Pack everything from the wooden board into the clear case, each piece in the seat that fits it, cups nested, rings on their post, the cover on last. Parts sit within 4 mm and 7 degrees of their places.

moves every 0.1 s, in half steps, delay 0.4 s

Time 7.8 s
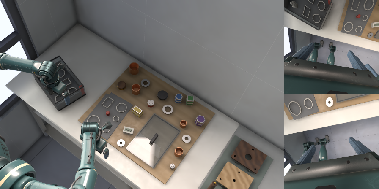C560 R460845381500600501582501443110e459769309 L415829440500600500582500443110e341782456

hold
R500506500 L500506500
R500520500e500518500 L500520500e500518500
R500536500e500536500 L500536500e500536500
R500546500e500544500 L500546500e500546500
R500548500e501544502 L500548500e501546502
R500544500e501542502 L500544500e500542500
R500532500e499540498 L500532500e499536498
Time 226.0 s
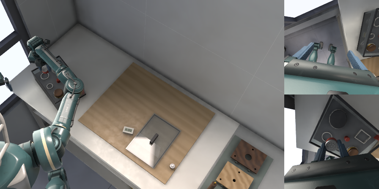C560 R378865503500600501600500490037e431825450 L338843453500600500593500536110e284796401

hold
hold
hold
hold
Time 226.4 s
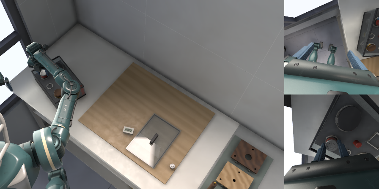C560 R374876504500600501600500490037e428830450 L338843453500600500593500536110e284796401

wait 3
R500502500
R500504500
R500508500
R500510500
R500510500
R500510500
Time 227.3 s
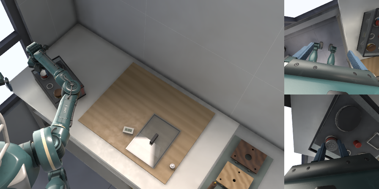C560 R374876504500600501600500490037e428830450 L338843453500600500593500536110e284796401

R500510500
hold
hold
R500502500500500500510
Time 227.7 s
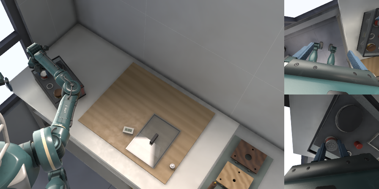C560 R374878504500600501600500490037e428831449 L338843453500600500593500536110e284796401

R500502500500500500506
hold
hold
hold
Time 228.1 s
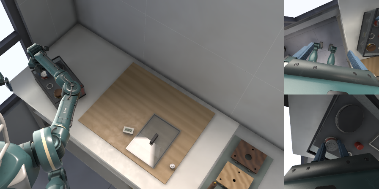C560 R374879504499600501600501490037e428831449 L338843453500600500593500536110e284796401

hold
R500488500
R500470500
R500446500
R505430496500498500507
R527426480500490500500
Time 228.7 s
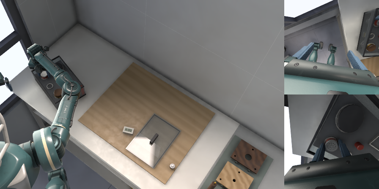C560 R374879504500600501600501490043e428831449 L338843453500600500593500536110e284796401

R555438462500480500500
R576462451500474500500
R586486443499470498500e599498469
R591502440497468499500e602500459
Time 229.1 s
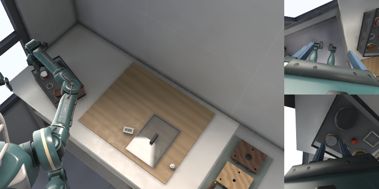C560 R375868503499600501600501491048e428827450 L338843453500600500593500536110e284796401

R591506440498468501500
R591506440498468501500
R591506440500468500500
R590506440499468498500
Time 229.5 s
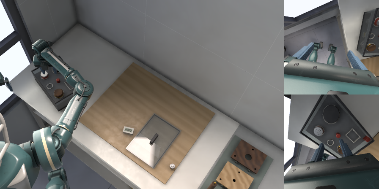C560 R390859494500600502600500509050e446825445 L338843453500600500593500536110e284796401

R588506441497468499500
R590506440497468499500
R590506440498470501500
R590504440498470501500
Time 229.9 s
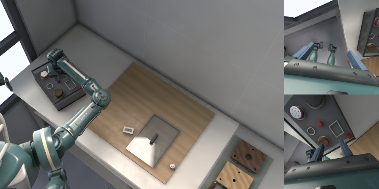C560 R410861481500600502595500532050e467825433 L338843453500600500593500536110e284796401

R590504440500468500500
R590504440500468500500
R590506440499470498500
R588504443499470498500e524472401
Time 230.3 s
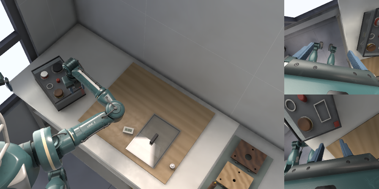C560 R430862468500600501584499554050e483822415 L338843453500600500593500536110e284796401

R588504443498468501500
R590504442500468500500
R590504440500468500500
R590504440500468500500
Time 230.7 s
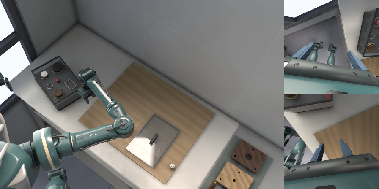C560 R450863455500600501569499572050e493814393 L338843453500600500593500536110e284796401

R588506443499468498500
R588512443499468498500e489500430
R583522445500470500500
R566546457500476500500
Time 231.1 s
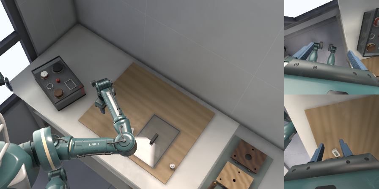C560 R469864443500600500550500586050e495809371 L338843453500600500593500536110e284796401

R547566469499484498500
R523562486499492498500
R507544496
R500524500
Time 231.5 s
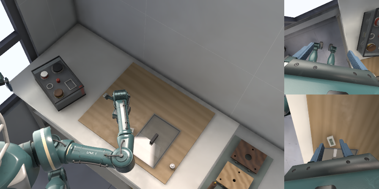C560 R488867431500600500529500596050e493808355 L338843453500600500593500536110e284796401

hold
hold
hold
hold
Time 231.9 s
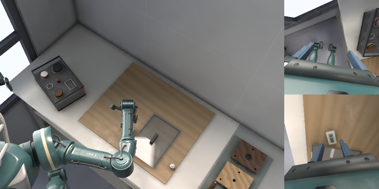C560 R494880427500600500521500598050e492809352 L338843453500600500593500536110e284796401

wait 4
R500508500
R500520500
R501532502
R501542502
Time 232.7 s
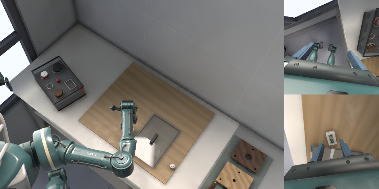C560 R494881427500600500521500598050e492809353 L338843453500600500593500536110e284796401

R500538500
R500528500
R500520500
R500516500
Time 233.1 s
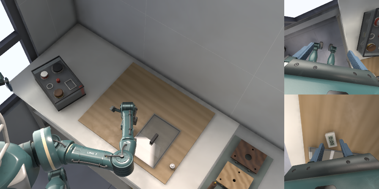C560 R494886427500600500521500598050e493809354 L338843453500600500593500536110e284796401

R500510500
hold
hold
R500498500500500500479
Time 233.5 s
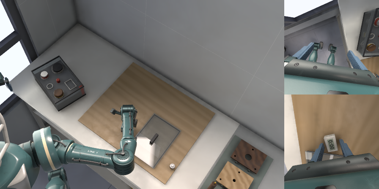C560 R494892427500600500521500598050e493810356 L338843453500600500593500536110e284796401

hold
hold
hold
hold
hold
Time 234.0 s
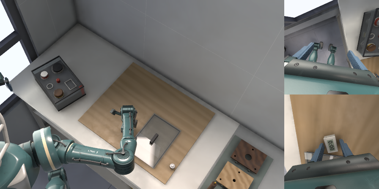C560 R494893427500600500521500598050e493811356 L338843453500600500593500536110e284796401

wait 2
R500484500e499504496
R497466503e498504488
R480448515500504500500
R460438532500510500500
